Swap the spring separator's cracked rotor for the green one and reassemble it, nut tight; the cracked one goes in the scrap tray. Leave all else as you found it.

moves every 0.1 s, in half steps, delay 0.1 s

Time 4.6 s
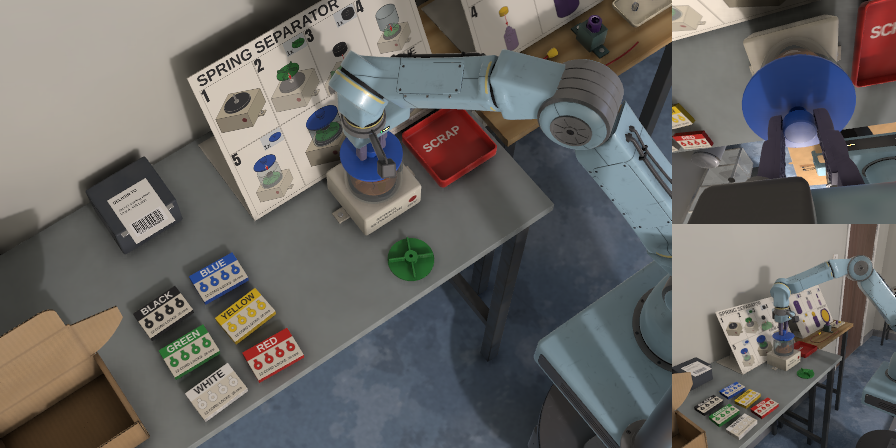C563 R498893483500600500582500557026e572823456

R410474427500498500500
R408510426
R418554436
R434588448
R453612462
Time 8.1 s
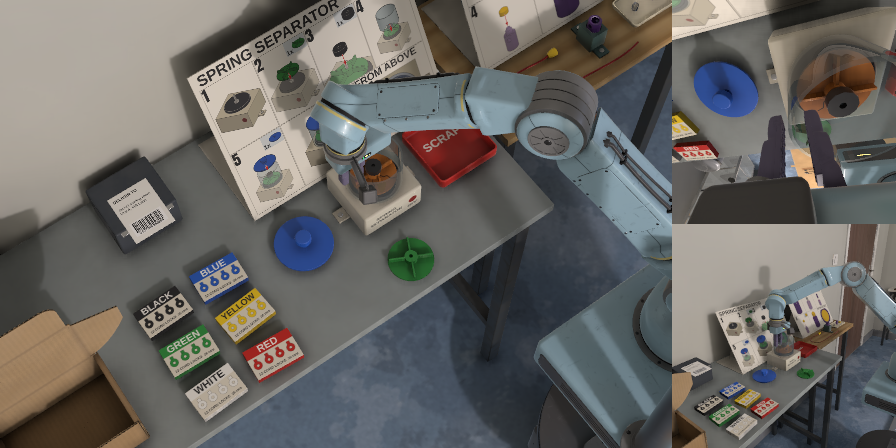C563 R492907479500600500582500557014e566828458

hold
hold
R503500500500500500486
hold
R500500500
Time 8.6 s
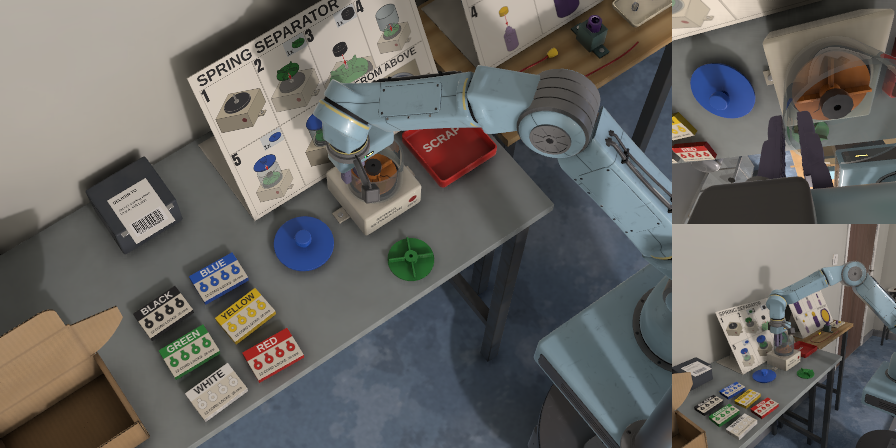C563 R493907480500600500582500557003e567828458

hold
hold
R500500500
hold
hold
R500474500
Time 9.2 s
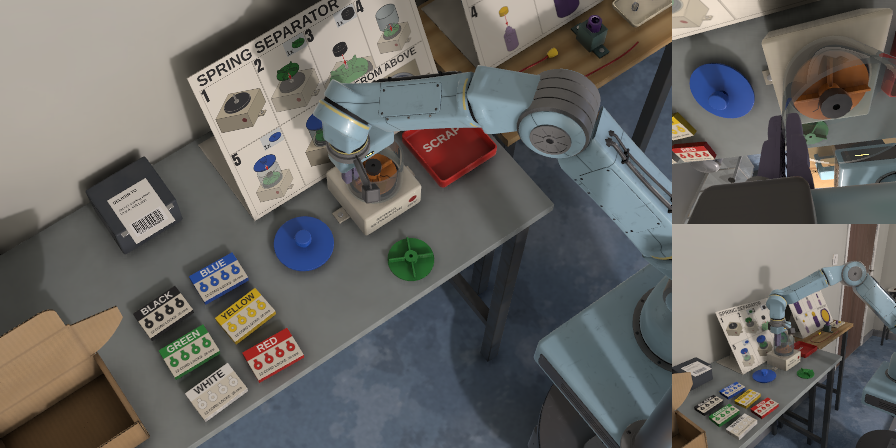C563 R493907480500600500582500557002e567828457

R498446499
R500424497
R496424489
R487440460
R478468426
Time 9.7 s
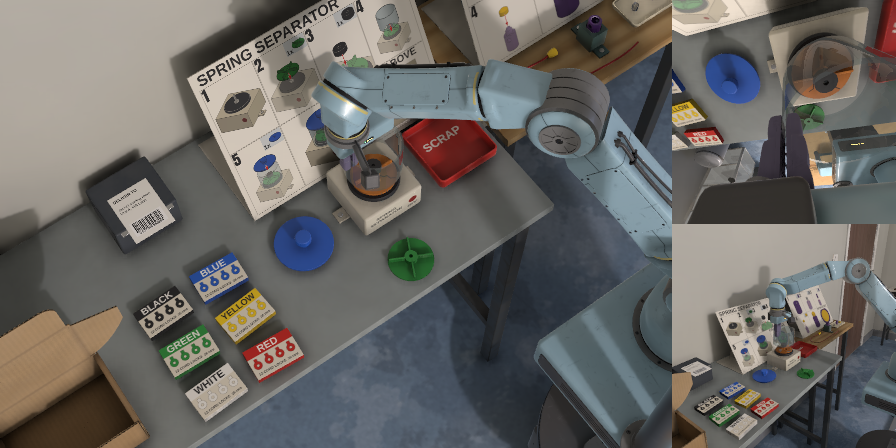C563 R492892478499600500582501557002e569824454

R470502400
R467530390
R466550392
R468560393
R470568397
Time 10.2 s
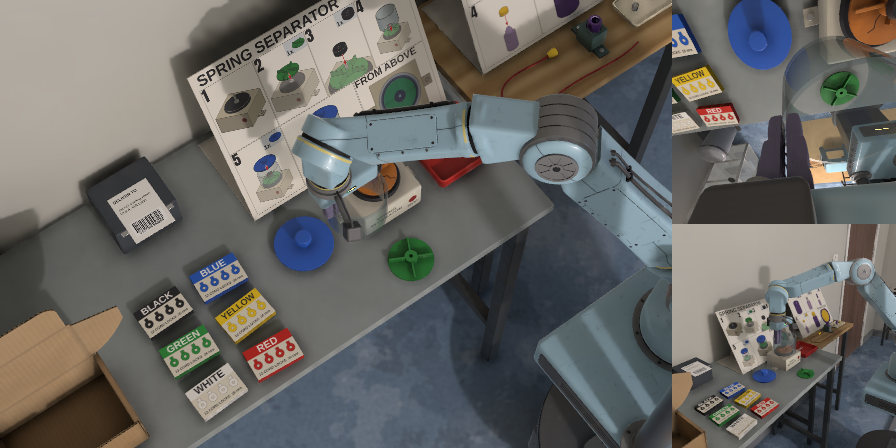C563 R484897451500600500582500557002e562826442

R472578401
R476582419
R480582437
R489568462498502499500
R496548482
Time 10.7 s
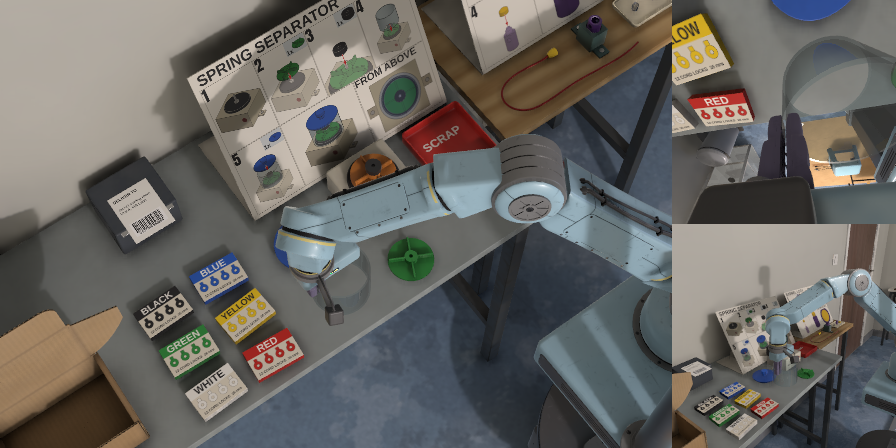C563 R477918429500600500582500557002e552835434

R500522497500500500500
hold
hold
hold
R500502500500500500514
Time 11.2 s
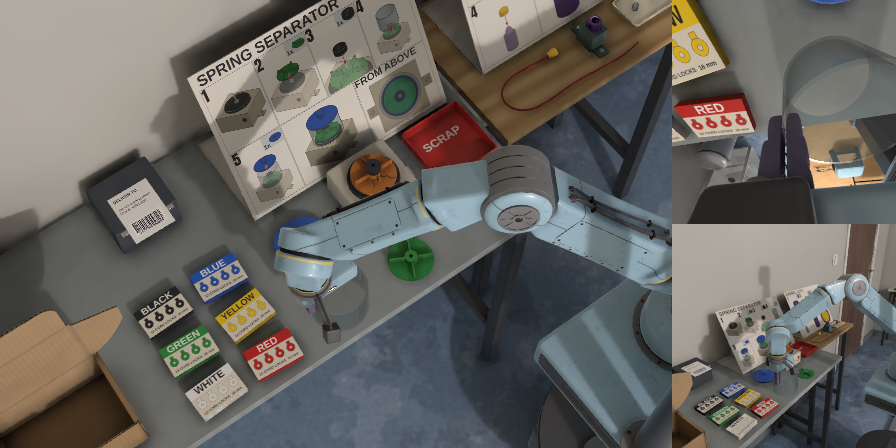C563 R477922428500600500582500557002e551837433

hold
hold
hold
R498488499
R494466495
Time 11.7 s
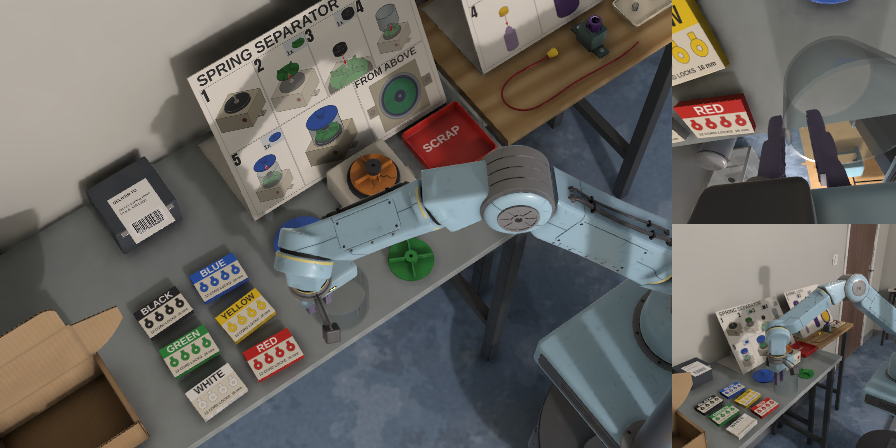C563 R477922428500600500582500557020e551837433

R496450502499512502519
R506448519500536500500e520478507
R518456539498562499500e526474509
R525464554498584499500e529470504
R531476558500596500500e528470503
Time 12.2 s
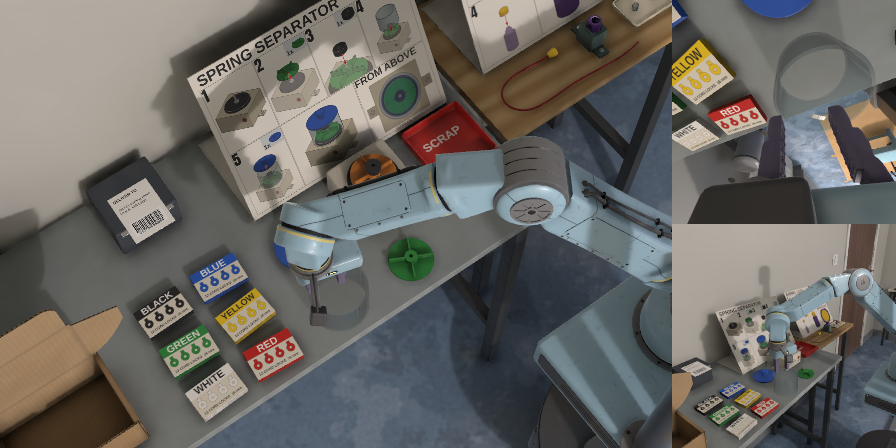C563 R480910435500600500598500518039e557830434

R533482562501600498500
R533484562500600497500
R530486563498602499500
R530488563500600500500
R533492562500602500500
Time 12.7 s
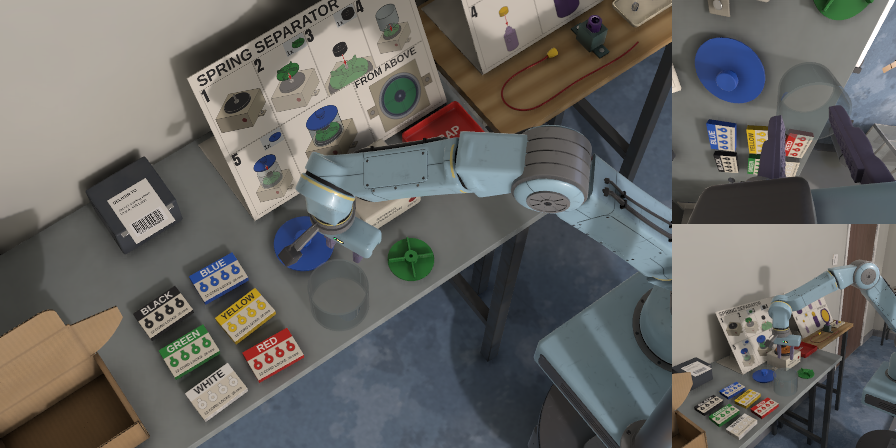C563 R488906452500600500572500430039e563824434

R533492562498602499500
R532494564498602499500
R532496561498600499500
R531496558501598498500
R533498562501602498500
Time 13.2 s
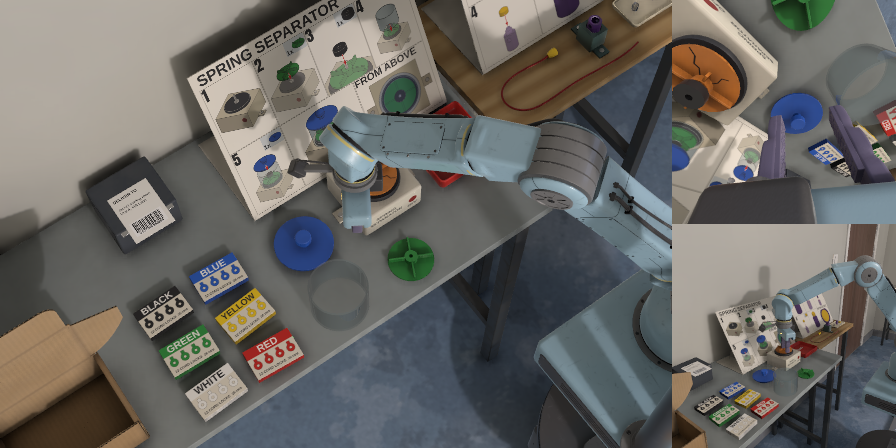C563 R497904468500600500485500401039e565822434

R532500564500602500500
R528502556500590500500
R522504541500566500500
R516504532500552500500
R517506530500548500500e484512491
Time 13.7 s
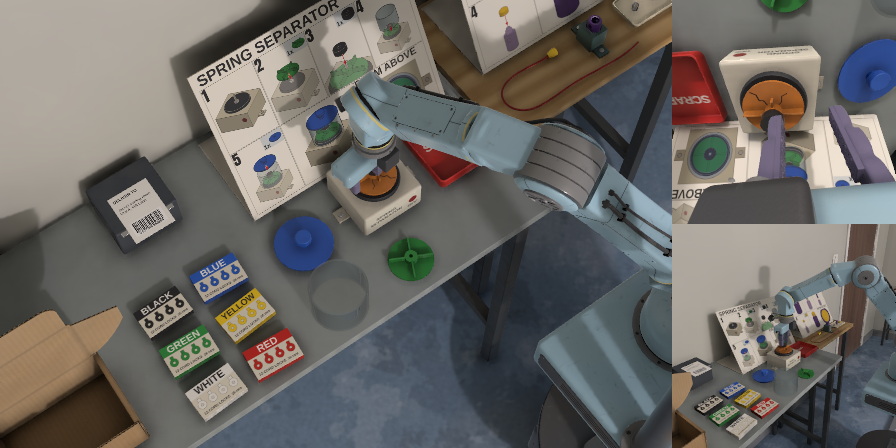C563 R504904481500600500422500437039e564823434

R517510530498550499500e467528468
R516518532498552499500e449546454
R513526530501544498500e446554455
R508532516503524500500e457546468
R500530503502506501494e470534477
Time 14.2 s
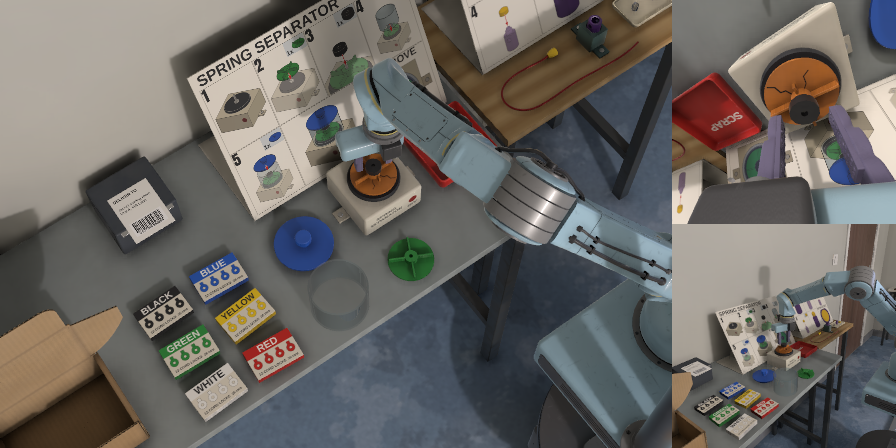C563 R508909488500600500404500472039e553834425

R494518498e480524487
R491506498500498500462e488516493
hold
hold
hold
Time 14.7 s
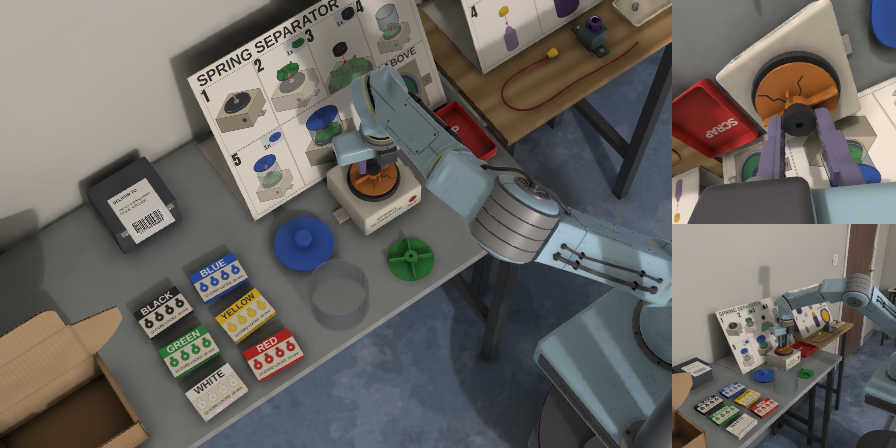C563 R506912488500600500404500471026e550838422

R504500501
hold
hold
hold
R501500506501452498500
R496500509501404498500
